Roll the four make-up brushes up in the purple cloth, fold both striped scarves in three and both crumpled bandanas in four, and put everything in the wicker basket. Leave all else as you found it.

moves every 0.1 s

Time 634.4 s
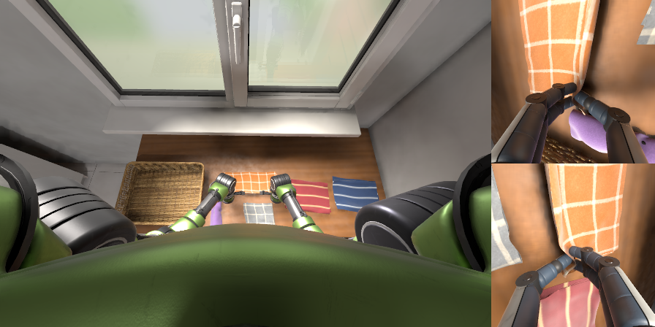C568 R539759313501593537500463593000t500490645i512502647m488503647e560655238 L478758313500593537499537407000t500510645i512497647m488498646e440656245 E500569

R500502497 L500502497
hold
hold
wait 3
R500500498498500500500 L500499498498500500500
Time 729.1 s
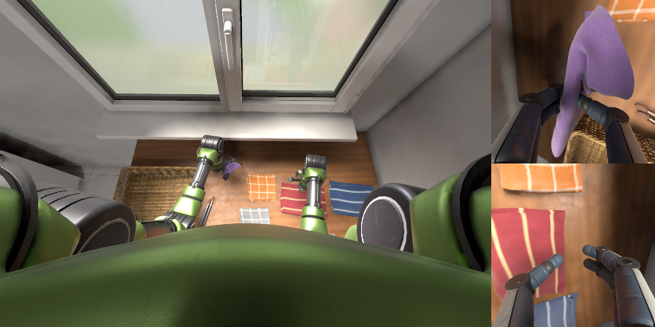C569 R571737321500596529501471596030t500476646i512522647m488523647e552656241 L467729343500594533505533406000t500504640i512493644m488492644e446656258 E500569

L500499504501505502500
hold
hold
hold
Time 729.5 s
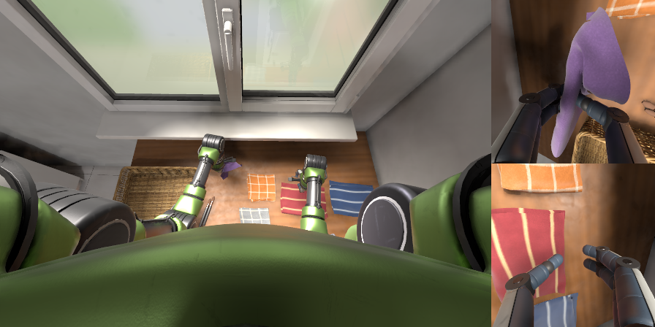C569 R571737321500596529501471596030t500476646i512522647m488523647e552656241 L467729344500594534500534406000t500504640i512493644m488492644e446656259 E500569

hold
hold
hold
Lt500505503i500500501m500500501
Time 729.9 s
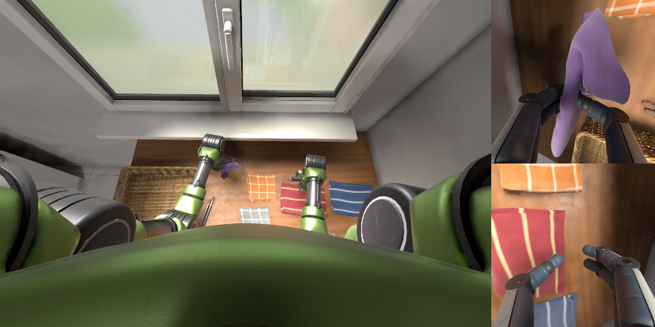C569 R571737321500596529501471596030t500476646i512522647m488523647e552656241 L467729344500594534500534406000t500504640i512493644m488492644e446656259 E500569

Lt500496499i500507498m500507498
Lt500487493i500514494m500515494
Lt500483490i500516492m500517492
hold
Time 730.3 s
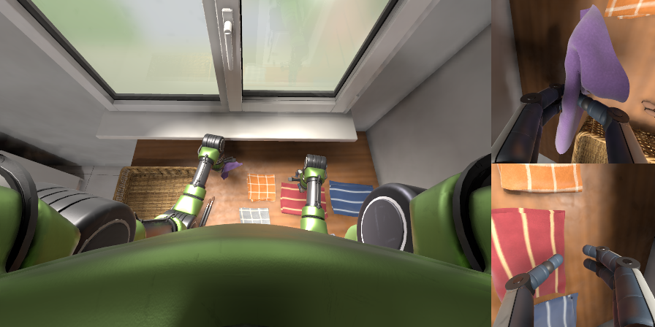C569 R571737321500596529501471596030t500476646i512522647m488523647e552656241 L467729344500594534500534406000t500505642i512494645m488493645e446656259 E500569

Lt500483491
hold
hold
hold
